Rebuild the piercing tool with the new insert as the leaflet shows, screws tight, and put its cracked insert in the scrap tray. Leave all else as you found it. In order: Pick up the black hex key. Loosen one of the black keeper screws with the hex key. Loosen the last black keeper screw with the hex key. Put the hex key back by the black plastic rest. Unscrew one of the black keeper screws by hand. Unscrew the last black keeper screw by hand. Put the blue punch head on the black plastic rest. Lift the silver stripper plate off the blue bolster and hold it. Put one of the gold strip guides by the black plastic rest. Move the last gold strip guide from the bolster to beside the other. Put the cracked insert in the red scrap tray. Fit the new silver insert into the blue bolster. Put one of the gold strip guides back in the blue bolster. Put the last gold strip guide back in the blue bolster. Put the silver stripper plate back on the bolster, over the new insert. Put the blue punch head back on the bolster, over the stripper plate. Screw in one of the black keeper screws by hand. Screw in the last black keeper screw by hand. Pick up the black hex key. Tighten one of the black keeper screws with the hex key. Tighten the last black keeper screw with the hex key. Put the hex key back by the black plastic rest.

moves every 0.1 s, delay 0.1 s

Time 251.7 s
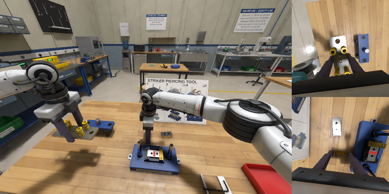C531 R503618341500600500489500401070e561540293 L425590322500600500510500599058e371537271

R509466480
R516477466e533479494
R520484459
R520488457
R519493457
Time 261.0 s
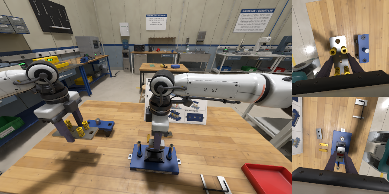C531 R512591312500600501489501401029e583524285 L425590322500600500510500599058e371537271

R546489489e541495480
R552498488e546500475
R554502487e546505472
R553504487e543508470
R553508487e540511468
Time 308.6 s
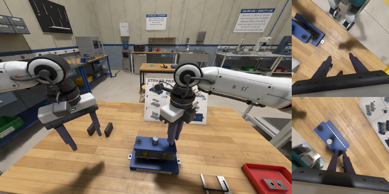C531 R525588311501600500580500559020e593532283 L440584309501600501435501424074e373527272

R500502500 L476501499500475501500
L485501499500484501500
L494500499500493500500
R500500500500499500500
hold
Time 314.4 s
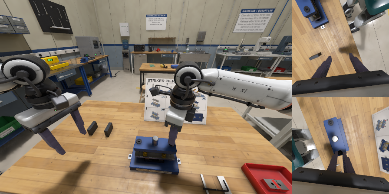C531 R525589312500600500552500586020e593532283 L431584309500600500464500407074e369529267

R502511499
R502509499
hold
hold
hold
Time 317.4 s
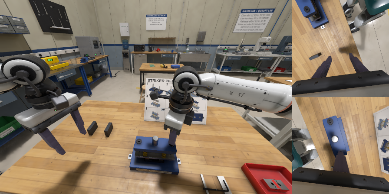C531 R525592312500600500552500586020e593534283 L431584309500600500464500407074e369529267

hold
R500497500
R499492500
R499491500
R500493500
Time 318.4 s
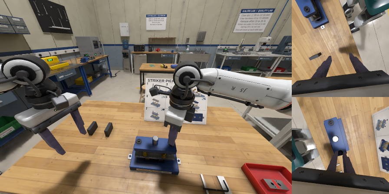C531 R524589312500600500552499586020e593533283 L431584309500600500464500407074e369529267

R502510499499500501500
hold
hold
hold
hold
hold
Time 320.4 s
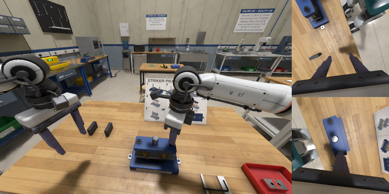C531 R525592312500600500552500585000e593534283 L431584309500600500464500407074e369529267

R499500500
R499499500
R499499500501500500500
hold
hold
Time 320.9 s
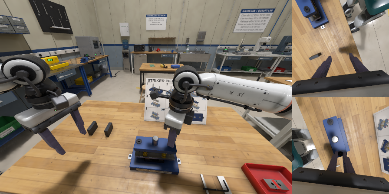C531 R524592312500600500552500585020e593534283 L431584309500600500464500407074e369529267

hold
R501502500499499500497
R502504500
R501504500500499500500
hold
R500500500
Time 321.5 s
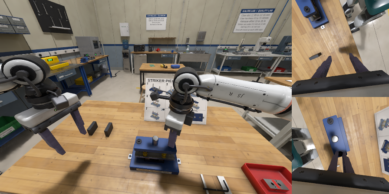C531 R525593312500600500551500586017e594535283 L431584309500600500464500407074e369529267

hold
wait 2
R500500500500503500483
R500500500500508500500
R500500500500518500500
R500500500500529500500
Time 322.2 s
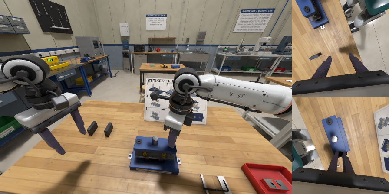C531 R525593312500600500558500581016e594535283 L431584309500600500464500407074e369529267

R500501500500543500500
R500501500500553500500e500493499
R500501499500558500500
R500501499500559500500
R500501499499559500500
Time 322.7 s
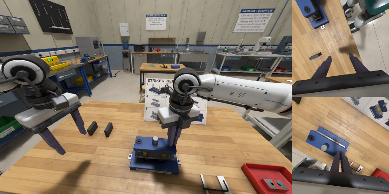C531 R525593312500600500600500493007e594532282 L431584309500600500464500407074e369529267

R499501499499559500500
R499501499500559500500e499493499
R499501499500558500500
R499501500500558500500
R499501500500559500500
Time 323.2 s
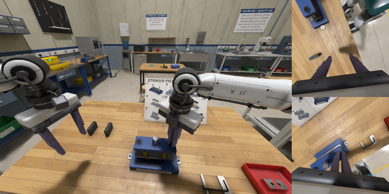C531 R525593312501600500549499413007e593529282 L431584309500600500464500407074e369529267

R499501500500559500500e500491498
R498501500501559500500
R498501500501559500500
R498501501501559501500
R499501501500559501500
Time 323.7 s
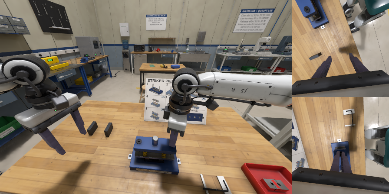C531 R525593311501600500443500418007e593525281 L431584309500600500464500407074e369529267

R499501501500559500500e500490497
R499501501501559500500
R499501501501559500500
R499501501501559500500
R499501501500559500500
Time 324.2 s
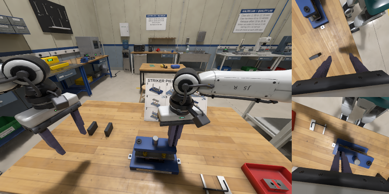C531 R525593311500600500401500514007e593520280 L431584309500600500464500407074e369529267

R500501501500559500500e497489497
R500501501500559500500
R500501501500559499500
R500501501500557499500
R500501501500547500500
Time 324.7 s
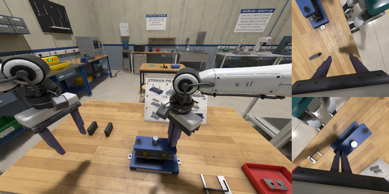C531 R525593311500600500469500595007e591514278 L431584309500600500464500407074e369529267

R501501501500534500500
R501501501500518500500
R501501500500506499500
hold
hold
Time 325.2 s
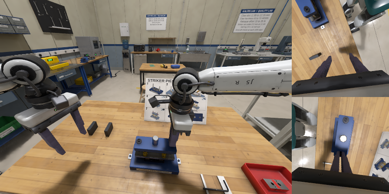C531 R525593311500600500511500599007e590512278 L431584309500600500464500407074e369529267

R501500500500497500510
R501500500500492500500
R501500500500482500500
R501500500500471500500
R500500500500457500500e501505502
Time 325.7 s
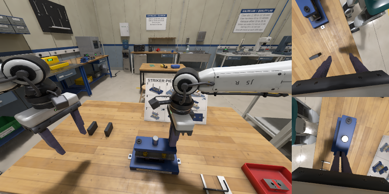C531 R525593311500600500491500600017e591514278 L431584309500600500464500407074e369529267

R499500500500446500500
R499500501500442500500
R500500501500442500500
R500500500500441500500
R500500500500441500500
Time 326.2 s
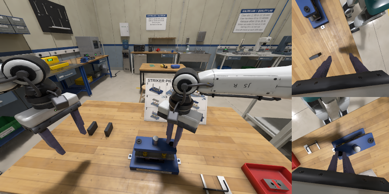C531 R525593312500600500406500535017e592520280 L431584309500600500464500407074e369529267

R500500500500441500500
R500500500500441500500e502506501
R500500499500441500500
R500500500500441500500
R500500500499441500500
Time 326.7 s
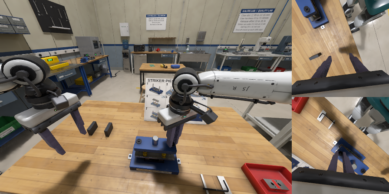C531 R525593312500600500428501431017e593524281 L431584309500600500464500407074e369529267

R500501500499442500500
R499500500500441501500e501506501
R500500500500441500500
R500500500500441500500
R500501500500441500500
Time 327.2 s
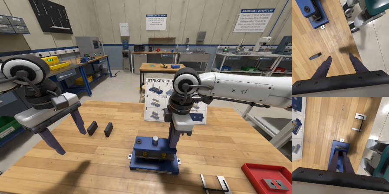C531 R525593312500600500519500402017e593528282 L431584309500600500464500407074e369529267

R500500500500441500500
R500500500500441500500e500504501
R500500500499441500500
R500500500500442500500
R500500500500442500500
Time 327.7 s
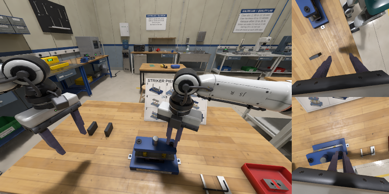C531 R525593312500600500596500473017e594532283 L431584309500600500464500407074e369529267

R500500500500441500500
R500500500500441500500
R500500500500443500500e498501501
R500500500500453500500
R500500500500466500500
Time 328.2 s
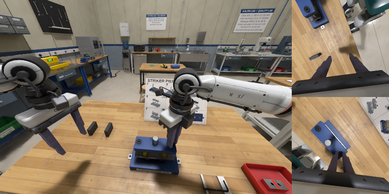C531 R525593311500600500570500572017e594534283 L431584309500600500464500407074e369529267

R500501500500481500500
hold
hold
hold
R500499500500503500482
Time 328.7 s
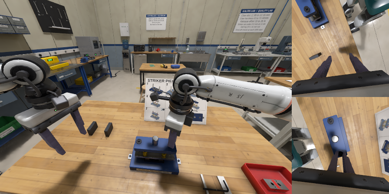C531 R525593311500600499551501586017e594535283 L431584309500600500464500407074e369529267

R500499500500507500500
R500500500500518500500
R500500500500530499500
R500501500500543499500
R500501500500553500500
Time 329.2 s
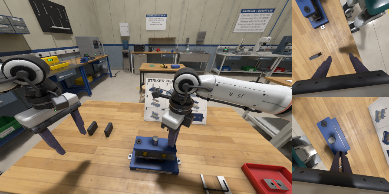C531 R525593312501600500583500556008e593534283 L431584309500600500464500407074e369529267

R500501500500558500500e502493498
R500501500500559500500
R500501500500559500500
R499501500500559500500
R499501500500559500500
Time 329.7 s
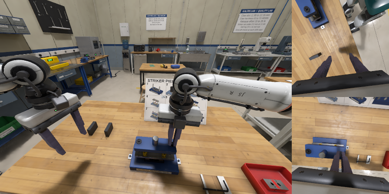C531 R525593312500600500592500461008e594531282 L431584309500600500464500407074e369529267

R499501500500559500500
R499501500500559500500e500491498
R499501500500559500500
R499501500500559500500
R499501500500559500500
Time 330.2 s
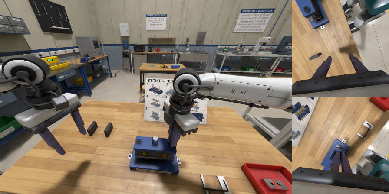C531 R525593311500600500495500400008e594527282 L431584309500600500464500407074e369529267

R499501500500559500500
R499501501500559500500
R499501501501559500500e498489498
R499501501501559500500
R499501501500559500500
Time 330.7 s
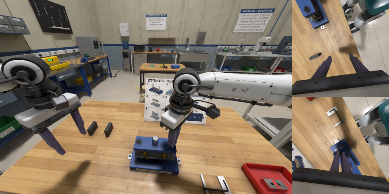C531 R525593311500600500413500450008e593523281 L431584309500600500464501407074e369529267

R499501501500559500500
R499501501501559500500
R499501501501558500500e497488497
R500501501500558500500
R500501501500559500500
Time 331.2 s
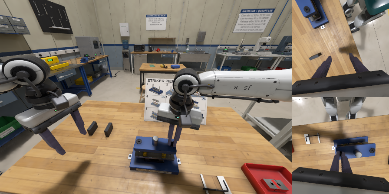C531 R525593311500600500423500564008e592518279 L431584309500600500464500407074e369529267

R500501501500559500500
R500501501500557499500
R500501501500547499500
R500500501500535500500
R500500501500519500500
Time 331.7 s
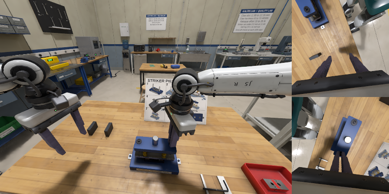C531 R525593312500600500505500600008e591514278 L431584309500600500464500407074e369529267

R500500500500506500500
hold
hold
R500500500500497500510
R500500500500493500509
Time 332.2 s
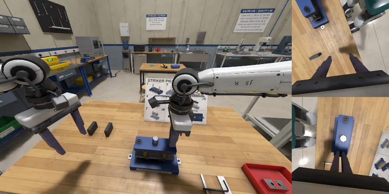C531 R525593311500600500509500600008e591513278 L431584309500600500464500407074e369529267

R500500500500482500500
R500500500500470500500e501503501
R500500501500457500500
R500500501500447500500
R500500501500442500500
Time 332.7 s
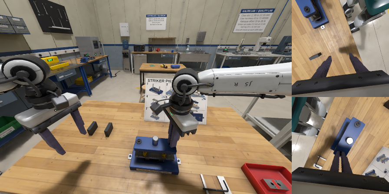C531 R525593312500600500448500585017e592516279 L431584309500600500464500407074e369529267

R500501500500441500500
R501501500500441500500
R500500499500441500500e502507501
R500500500500441500500
R500500500500441500500
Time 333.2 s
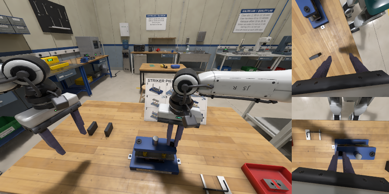C531 R525593311500600500400500502017e593522280 L431584309500600500464500407074e369529267

R500500500499441500500
R500500500499441500500
R500500500500441500500e502506501
R500500500500442500500
R500500500500442500500
